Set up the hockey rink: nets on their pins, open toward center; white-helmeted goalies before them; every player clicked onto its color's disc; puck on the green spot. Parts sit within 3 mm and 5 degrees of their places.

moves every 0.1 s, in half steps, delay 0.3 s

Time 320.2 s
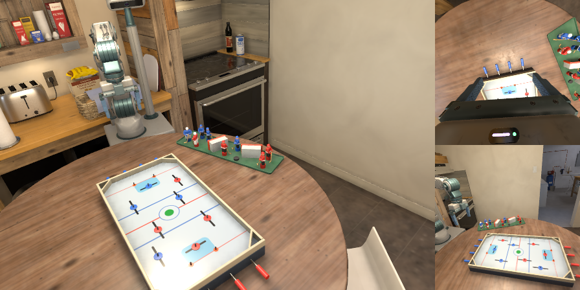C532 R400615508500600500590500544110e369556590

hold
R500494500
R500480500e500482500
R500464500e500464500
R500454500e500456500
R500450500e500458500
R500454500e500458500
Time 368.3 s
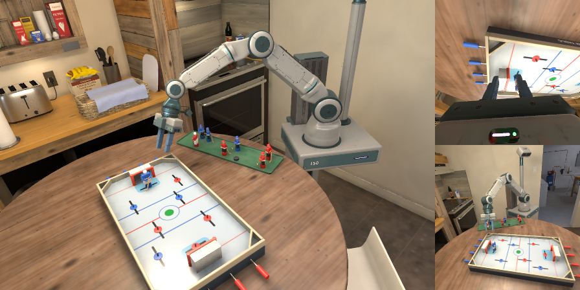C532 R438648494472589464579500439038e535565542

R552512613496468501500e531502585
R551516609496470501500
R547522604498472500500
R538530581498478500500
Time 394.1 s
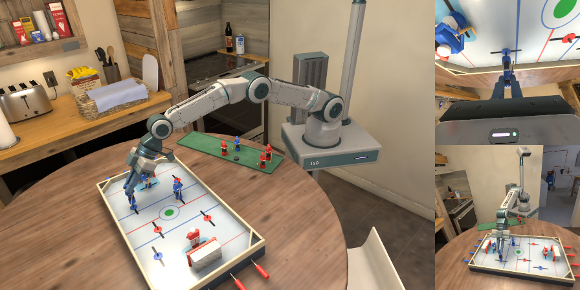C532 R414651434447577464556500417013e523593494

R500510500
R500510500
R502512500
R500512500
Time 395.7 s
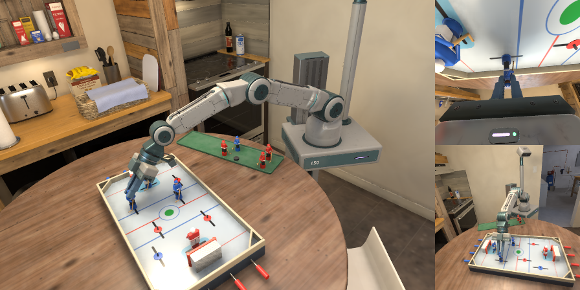C532 R414656434445575463556501417013e523594494

R500558500
R500562500
R495506497501500498500
R496506499503500495500
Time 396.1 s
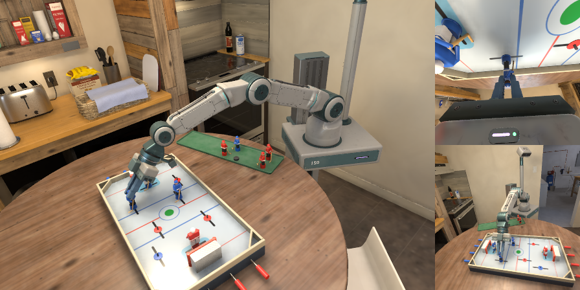C532 R414656434444574463556501417013e523595494

hold
R498506500
hold
hold
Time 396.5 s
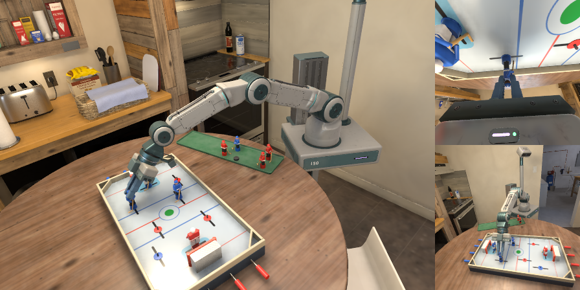C532 R413656434445575463556500417013e523595494

R500506502503500495525
R500504502
hold
R502492501
R508470506500502500500
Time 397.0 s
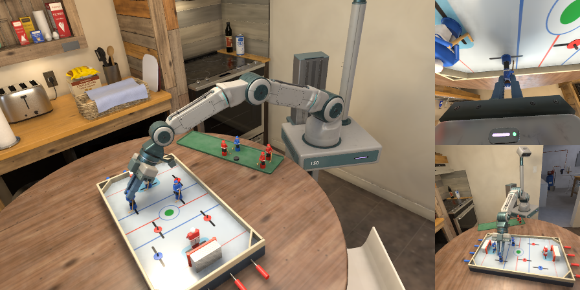C532 R413656434446576464556500417028e523595494

R514450515500508500500
R539452542501518498500
R562468569501530498500
R576484587501538498500
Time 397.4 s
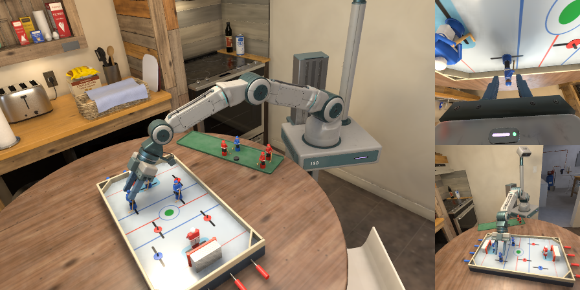C532 R414652435446576465555500416038e525590495

R582496593501540496500
R583504595501542496500
R583508597501542498500
R583508595501542498500
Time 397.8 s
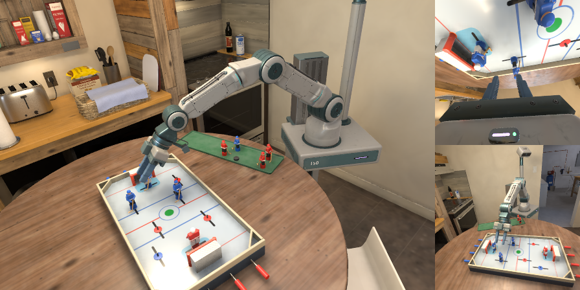C532 R428646450441577478534500406038e542569495

R583508595501542496500
R583510595501542496500
R583510595501542496500
R584508595501542496500
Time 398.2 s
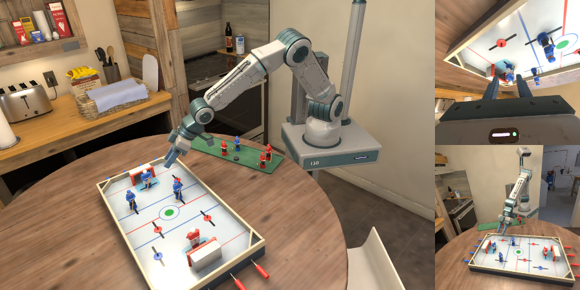C532 R446647471438579497504499400038e560559491

R585508597501544496500
R583508595501544498500
R582510593501542498500
R582514592501540496500
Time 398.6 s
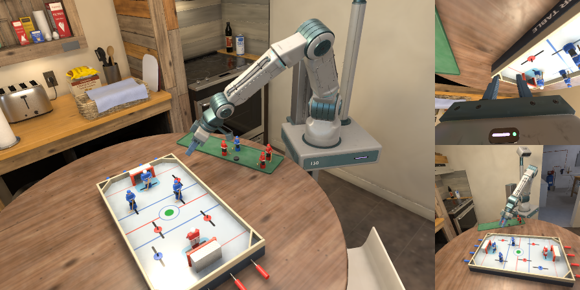C532 R465649491442580515473499404038e575555487

R579518590499540496500
R563526573500532498500
R545532551501522498500
R523524527502514500500
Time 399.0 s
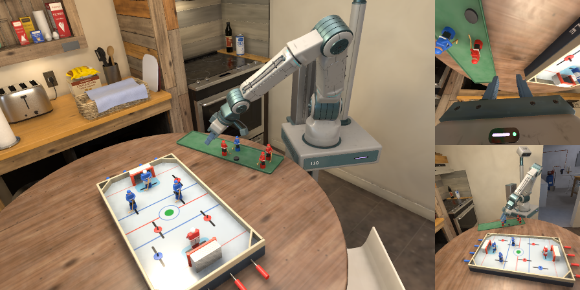C532 R483652511451582531445499416038e585554484

hold
hold
R500500500
R500502500
